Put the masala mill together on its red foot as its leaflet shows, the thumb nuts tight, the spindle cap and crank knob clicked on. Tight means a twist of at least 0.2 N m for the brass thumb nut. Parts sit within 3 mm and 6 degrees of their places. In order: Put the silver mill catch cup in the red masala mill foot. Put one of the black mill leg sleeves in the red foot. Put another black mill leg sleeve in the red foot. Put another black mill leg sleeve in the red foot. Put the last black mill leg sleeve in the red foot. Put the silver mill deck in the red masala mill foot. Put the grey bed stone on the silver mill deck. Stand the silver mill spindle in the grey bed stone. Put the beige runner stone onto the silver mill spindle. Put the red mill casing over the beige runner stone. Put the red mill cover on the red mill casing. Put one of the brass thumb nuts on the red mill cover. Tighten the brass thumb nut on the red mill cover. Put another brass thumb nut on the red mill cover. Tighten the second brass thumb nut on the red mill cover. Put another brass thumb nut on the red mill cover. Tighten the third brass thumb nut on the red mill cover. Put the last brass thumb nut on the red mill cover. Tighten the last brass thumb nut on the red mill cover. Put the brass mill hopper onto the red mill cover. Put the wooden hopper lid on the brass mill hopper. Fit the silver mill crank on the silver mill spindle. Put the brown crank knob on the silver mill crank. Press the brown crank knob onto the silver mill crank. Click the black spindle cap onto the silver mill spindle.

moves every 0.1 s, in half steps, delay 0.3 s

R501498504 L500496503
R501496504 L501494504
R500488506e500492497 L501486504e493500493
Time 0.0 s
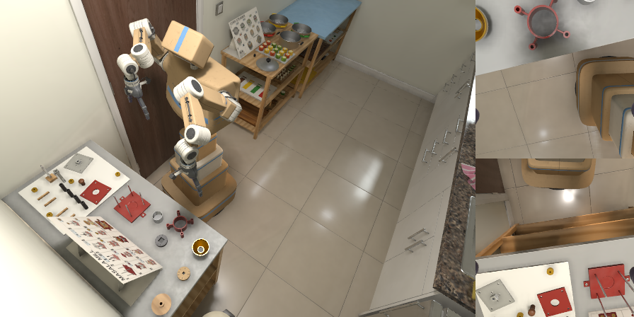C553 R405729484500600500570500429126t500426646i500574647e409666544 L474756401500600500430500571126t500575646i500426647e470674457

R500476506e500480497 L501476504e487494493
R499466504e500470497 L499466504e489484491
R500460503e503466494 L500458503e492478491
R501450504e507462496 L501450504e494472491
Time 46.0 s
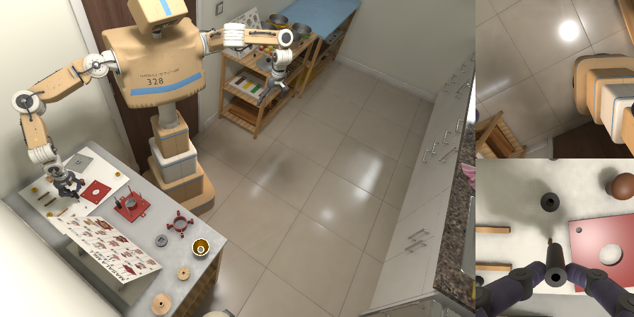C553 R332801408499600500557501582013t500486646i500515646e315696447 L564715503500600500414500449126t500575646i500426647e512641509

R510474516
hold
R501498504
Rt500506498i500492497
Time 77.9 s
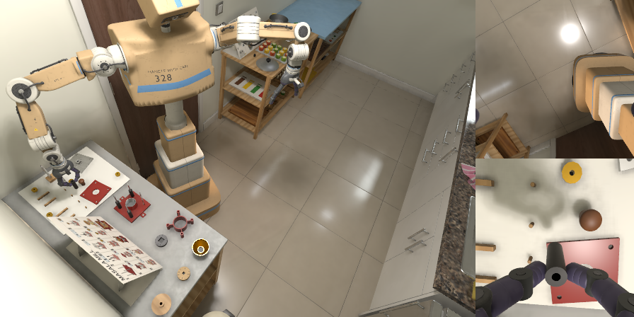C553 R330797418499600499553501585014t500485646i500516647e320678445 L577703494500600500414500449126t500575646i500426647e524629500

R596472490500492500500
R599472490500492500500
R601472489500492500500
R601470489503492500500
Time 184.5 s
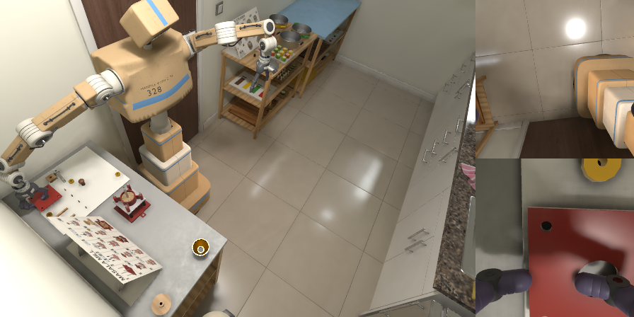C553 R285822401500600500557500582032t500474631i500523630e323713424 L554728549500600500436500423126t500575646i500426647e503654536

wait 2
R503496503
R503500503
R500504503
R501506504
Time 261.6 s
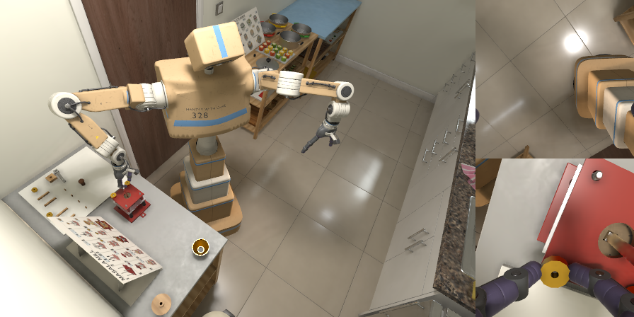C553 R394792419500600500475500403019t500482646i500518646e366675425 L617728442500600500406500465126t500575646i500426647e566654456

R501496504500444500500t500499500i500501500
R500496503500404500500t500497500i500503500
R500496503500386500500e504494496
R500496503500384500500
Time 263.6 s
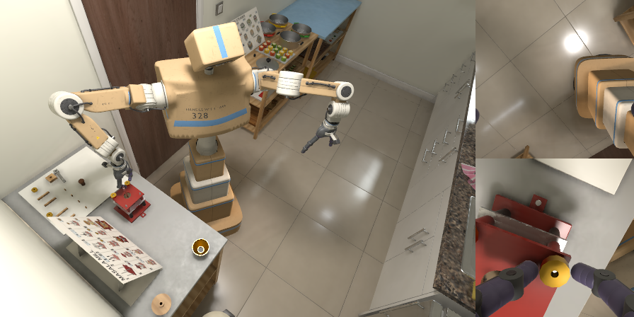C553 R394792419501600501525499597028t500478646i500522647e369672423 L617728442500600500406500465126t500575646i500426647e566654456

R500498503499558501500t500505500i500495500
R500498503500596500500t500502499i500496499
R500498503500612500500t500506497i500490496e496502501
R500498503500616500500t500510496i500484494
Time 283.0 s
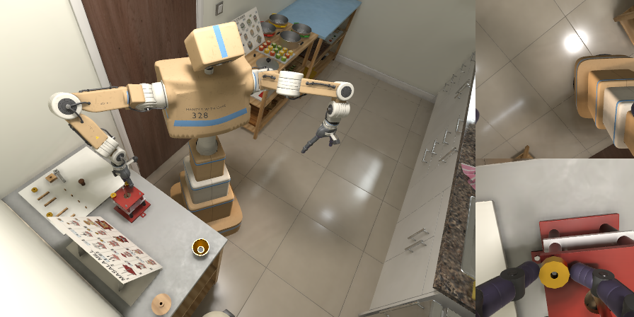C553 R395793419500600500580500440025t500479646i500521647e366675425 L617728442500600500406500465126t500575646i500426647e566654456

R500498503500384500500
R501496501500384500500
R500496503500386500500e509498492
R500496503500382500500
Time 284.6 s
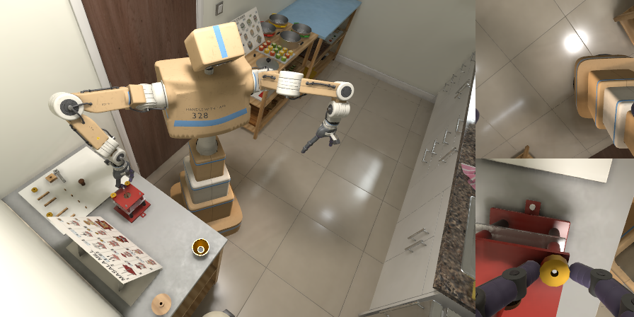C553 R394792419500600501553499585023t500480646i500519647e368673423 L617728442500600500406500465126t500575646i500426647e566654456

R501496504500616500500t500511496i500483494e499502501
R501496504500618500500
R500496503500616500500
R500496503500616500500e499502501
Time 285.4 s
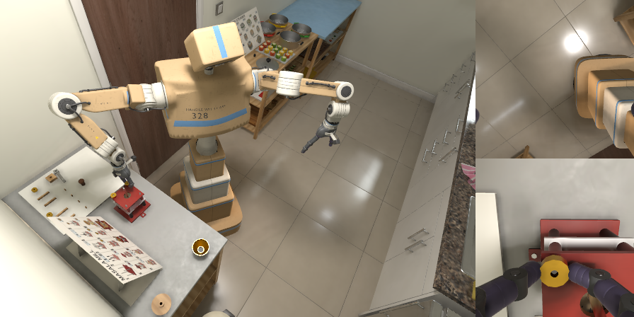C553 R394793418500600500574500432020t500481646i500518647e366674425 L617728442500600500406500465126t500575646i500426647e566654456

R501496504500608500500
R501496504499568499500
R501496504499524499500
R501496504500504500500
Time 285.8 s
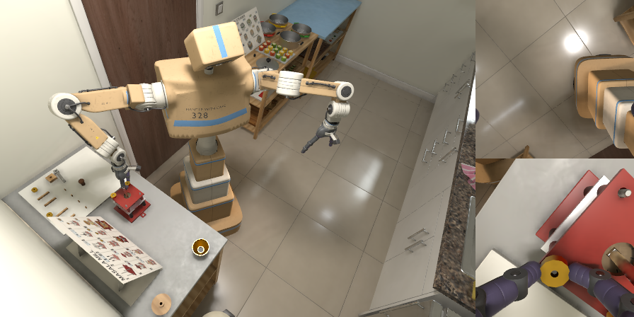C553 R394793419500600500495500400020t500481646i500518647e365675425 L617728442500600500406500465126t500575646i500426647e566654456

hold
hold
R501496501500494500500t500508497i500487495
R501496501500480500500t500503499i500496499
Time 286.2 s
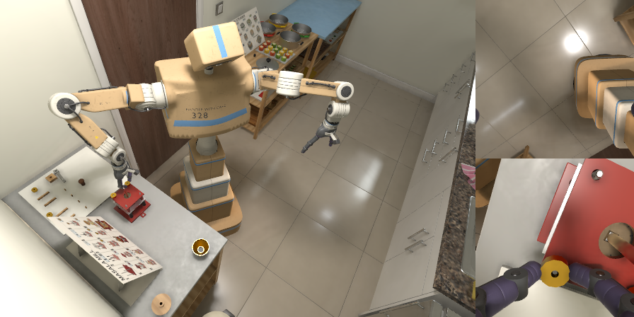C553 R394793419500600500475500403020t500482646i500518647e365676426 L617728442500600500406500465126t500575646i500426647e566654456

R501496504500442500500t500499500i500501500e507494493
R501496504500404500500t500497500i500503500
R500496503500386500500
R500496503500384500500e504496496
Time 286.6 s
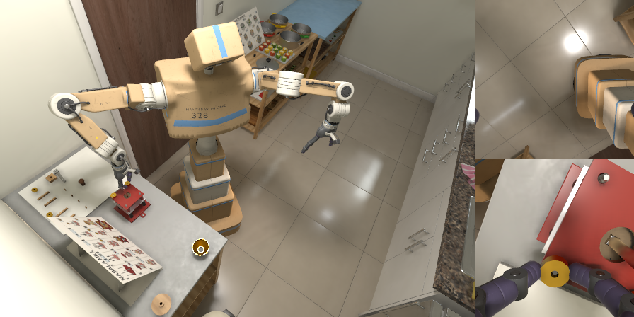C553 R394793419500600500487500401021t500481646i500518647e365676426 L617728442500600500406500465126t500575646i500426647e566654456

R500496503500384500500
R500496503500384500500i500501500
R499498501500384500500e509498492
R500498503500382500500
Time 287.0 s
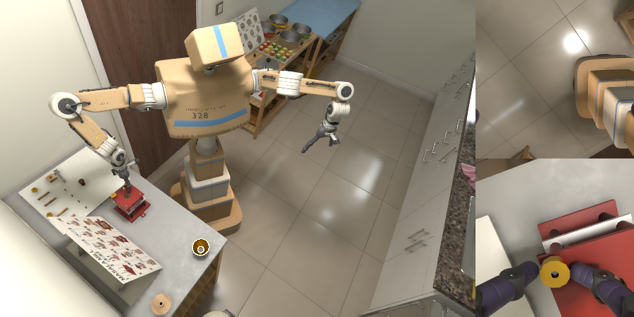C553 R395793419500600500565500424026t500478646i500521647e366675425 L617728442500600500406500465126t500575646i500426647e566654456

R500496503500382500500
R501496501499384499500e506496494
R500496503500386500500
R500496503499386501500
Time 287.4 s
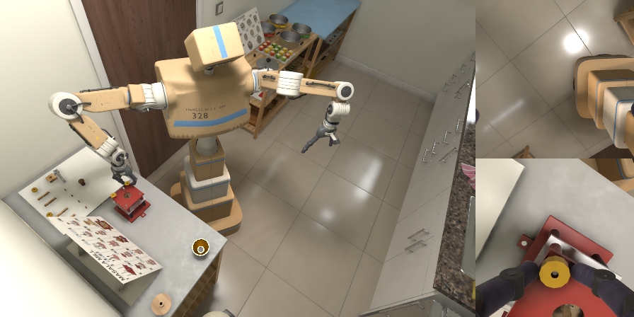C553 R394793419500600501600500503027t500478646i500522647e367674424 L617728442500600500406500465126t500575646i500426647e566654456

R500496503500382500500e507498493
R501498504500392500500
R501498504500432500500
R500496503500476500500
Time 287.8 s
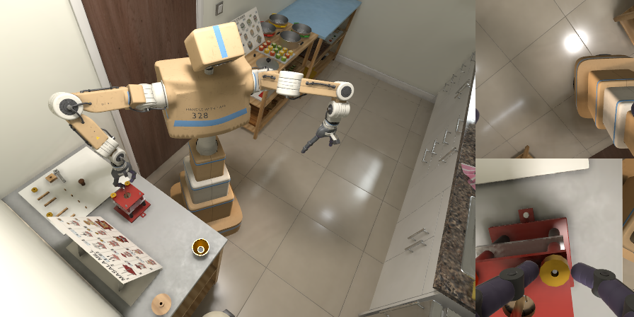C553 R394793419500600500562499579027t500478646i500522647e368673423 L617728442500600500406500465126t500575646i500426647e566654456

hold
hold
R503498503500506500500t500504500i500494500
R503498503500518500500
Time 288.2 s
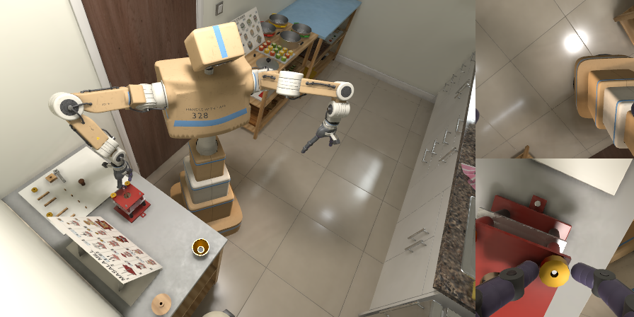C553 R394793419500600501525499597027t500478646i500522647e368673423 L617728442500600500406500465126t500575646i500426647e566654456

R500496503499558501500t500504500e500500500
R500496503499596501500t500502499i500496498
R500498503500612500500t500506498i500489496e497504503
R500498503499618499500t500511496i500484493
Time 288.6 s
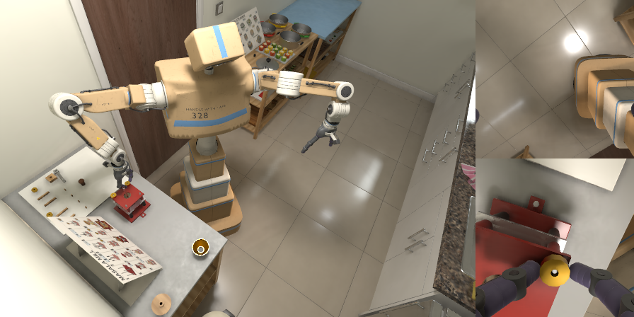C553 R395793419500600501537499593023t500480646i500519647e368673423 L617728442500600500406500465126t500575646i500426647e566654456

R500496503500616500500t500511496i500484494e499504501
R501496504500614500500t500511496i500483494
R501496504500616500500t500511496e500504500
R501496504500620500500
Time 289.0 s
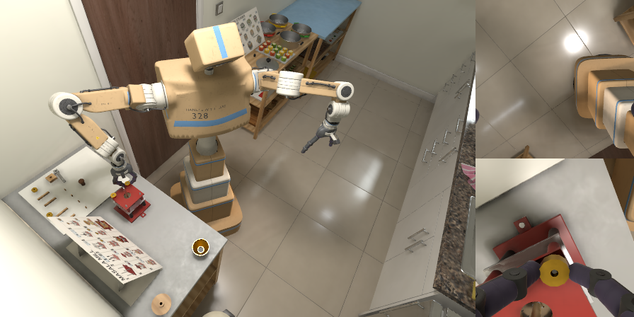C553 R394793418501600500594499535021t500481646i500518646e367674424 L617728442500600500406500465126t500575646i500426647e566654456

R501496504500618500500i500484494
R501496504500616500500e500504500
R501496504500614500500
R501496504500616500500
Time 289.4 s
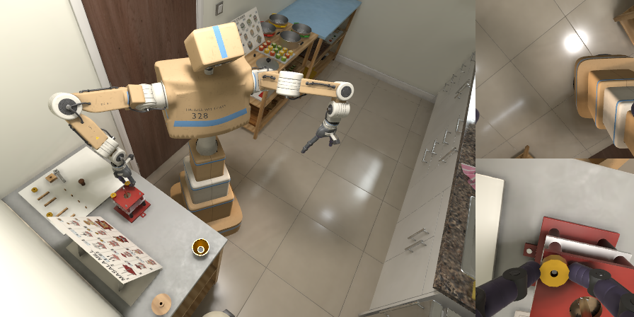C553 R394793418500600500586500449021t500481646i500518647e366674424 L617728442500600500406500465126t500575646i500426647e566654456

R501496504500616500500e494502503
R501496504500608500500
R503496503499570501500
R503496503
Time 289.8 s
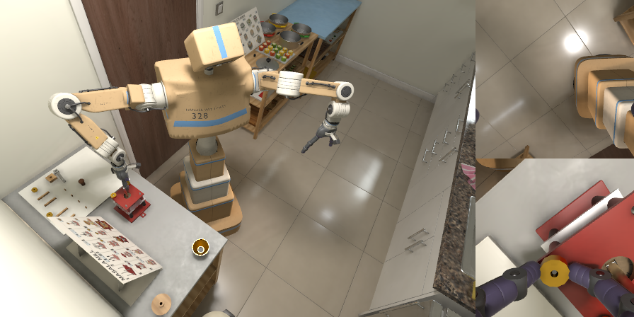C553 R394793419500600500517500401021t500481646i500518647e365675425 L617728442500600500406500465126t500575646i500426647e566654456

R503496503499504499500
hold
hold
R500496503500494500500t500508497i500487495
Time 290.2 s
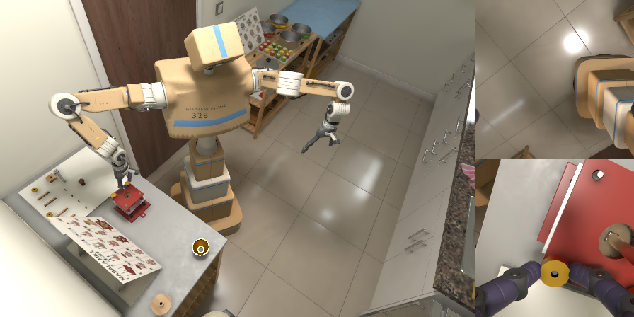C553 R394793419499600500475500403020t500481646i500518647e365676425 L617728442500600500406500465126t500575646i500426647e566654456

R500496503500480500500t500503499i500496499
R501496504500442500500t500499500i500501500e507496493
R500496503500404500500t500497500i500502500
R500496503499388501500t500498500
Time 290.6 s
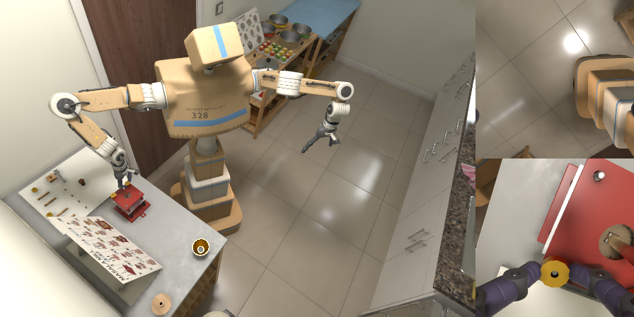C553 R394793419500600500478500402021t500481646i500518647e365676426 L617728442500600500406500465126t500575646i500426647e566654456

R500498503499386501500i500501500e507500493
R500498503500384500500i500502500
R500496503500382500500i500501500
R500496503500382500500e507496493
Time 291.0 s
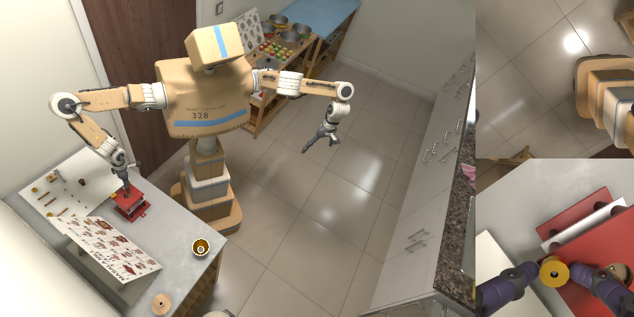C553 R395793419500600499547499412025t500478646i500520647e365675425 L617728442500600500406500465126t500575646i500426647e566654456

R500496503500384500500
R501496501500386500500
R501496501500384500500e504496493
R500498503500382500500
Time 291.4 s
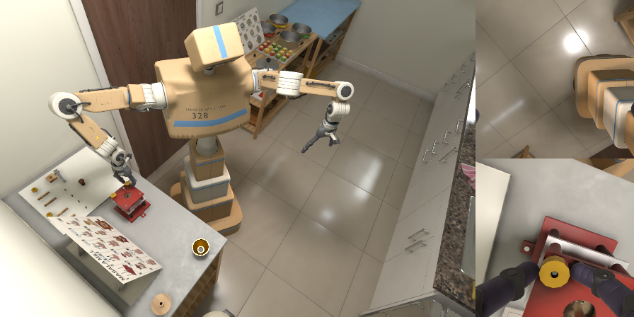C553 R394793419501600500598499480026t500478646i500521647e366674424 L617728442500600500406500465126t500575646i500426647e566654456

R500498503499382501500e510500490
R501496504499382501500
R501496504500394500500
R500496503500432500500
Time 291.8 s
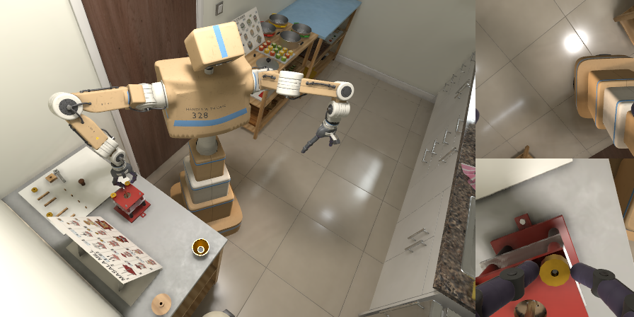C553 R394793418501600501577499563026t500478646i500521647e367674423 L617728442500600500406500465126t500575646i500426647e566654456

R500496503500476500500
hold
hold
R500498503500506500500t500505500i500494500
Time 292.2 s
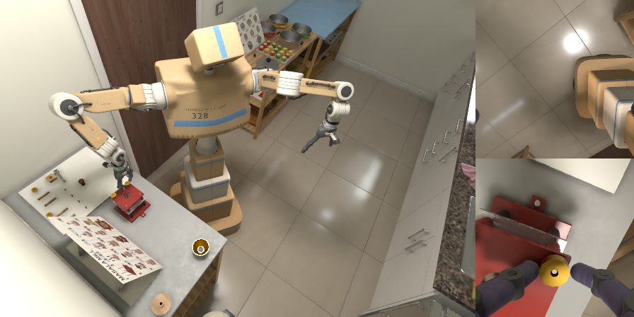C553 R394793419500600501525499597026t500478646i500521647e368673423 L617728442500600500406500465126t500575646i500426647e566654456

R500498503500518500500
R500496503500548500500t500505500i500494500e503498497
R501496504500578500500t500505498i500491496
R501498504500590500500t500517492i500474487
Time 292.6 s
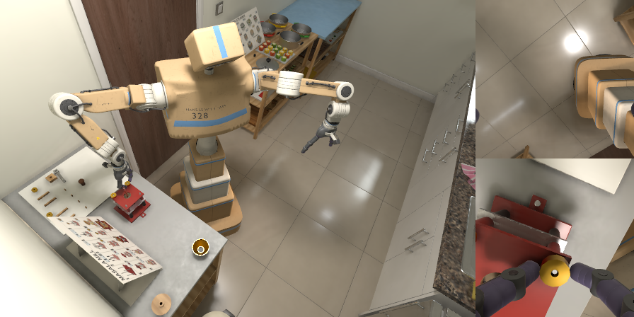C553 R394793419500600501528499596023t500480646i500519647e368673423 L617728442500600500406500465126t500575646i500426647e566654456

R500498503500594500500t500527485i500461476e500504500
R500496503499592501500t500530484i500459474
R500494503499594501500
R501494504500592500500
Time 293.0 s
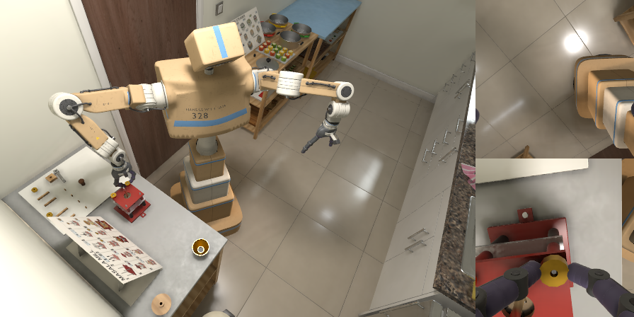C553 R395793419501600501576499565018t500482646i500517646e367674423 L617728442500600500406500465126t500575646i500426647e566654456

R501496504500594500500e497498500
R501496504500596500500
R501494504500590500500
R501494504500568500500
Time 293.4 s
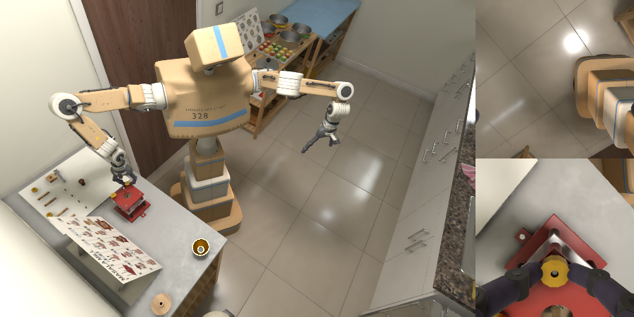C553 R394793418500600500600500501017t500483645i500517646e367674424 L617728442500600500406500465126t500575646i500426647e566654456

R500496503500482500500
hold
hold
hold
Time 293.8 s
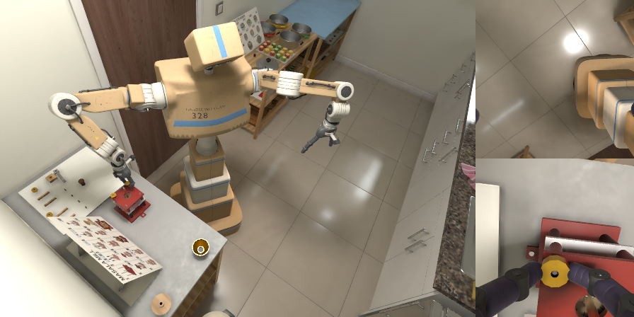C553 R394793419500600500588500452018t500483645i500517646e366675425 L617728442500600500406500465126t500575646i500426647e566654456

hold
R501496504500530500500
R501496504500556500500e503500497
R501496504500544500500
hold
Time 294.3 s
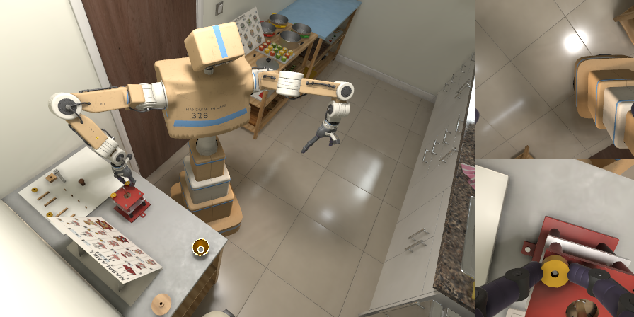C553 R394793418500600500594500467017t500483645i500517646e366675425 L617728442500600500406500465126t500575646i500426647e566654456

hold
hold
Rt500515494i500477490
Rt500499500i500499500
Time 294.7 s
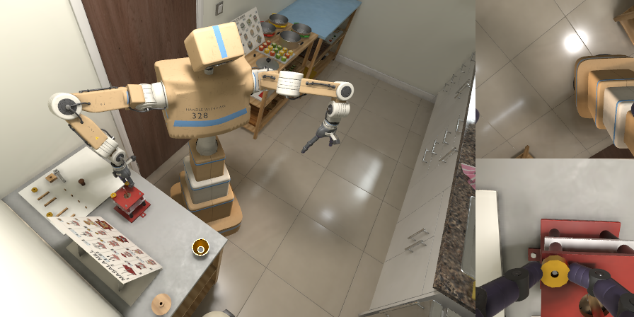C553 R394793419501600500582500443018t500483645i500517646e366675425 L617728442500600500406500465126t500575646i500426647e566654456

Rt500498500i500502500
Rt500497500i500504500
Rt500498500
hold
Ri500502500
